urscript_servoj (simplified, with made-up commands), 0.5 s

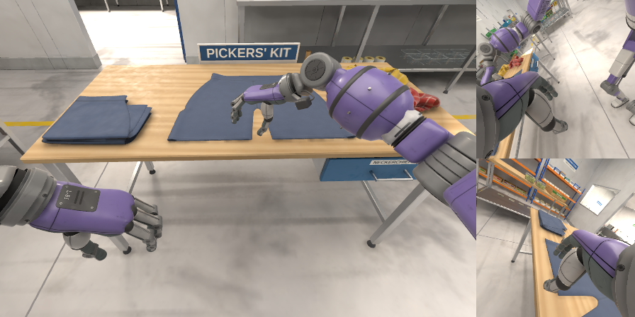R joints 81 46 -43 78 89 -57 -31, 629 -212 925, 12 22 -97, 69 68 24, 61, tips 15 9 124, 21 85 126, 4 85 125, -12 85 122. L joints 76 51 -47 126 93 -79 -31, 370 92 944, 0 0 -100, 9 100 0, 60, tips 15 -10 125, 21 -84 126, 4 -85 125, -12 -85 122. Torso joints 408. Base. Head -19 45. Camera 171 -26 1291, 67 -23 -71, -33 -95 0
right: servoj([1.4068, 0.8102, -0.7577, 1.3670, 1.5612, -0.9906, -0.5433])
right: rq_move(94)
right: set_thumb([0.015, 0.009, 0.124])
right: set_index([0.021, 0.085, 0.126])
right: set_middle([0.004, 0.085, 0.125])
right: set_ring([-0.012, 0.085, 0.122])
left: servoj([1.3333, 0.8965, -0.8192, 2.2021, 1.6271, -1.3730, -0.5425])
left: rq_move(97)
left: set_thumb([0.015, -0.010, 0.125])
left: set_index([0.021, -0.084, 0.126])
left: set_middle([0.004, -0.085, 0.125])
left: set_ring([-0.012, -0.085, 0.122])
set_torso([0.408])
set_base([0.000, 0.000, 0.0000])
set_head([-0.3318, 0.7867])

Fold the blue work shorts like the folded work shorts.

right: servoj([1.6565, 0.6923, -0.9506, 1.2450, 1.4647, -1.1369, -0.4142])
left: servoj([1.3348, 0.8967, -0.8178, 2.2029, 1.6287, -1.3736, -0.5412])
left: rq_move(96)
left: set_index([0.021, -0.085, 0.126])
set_torso([0.407])
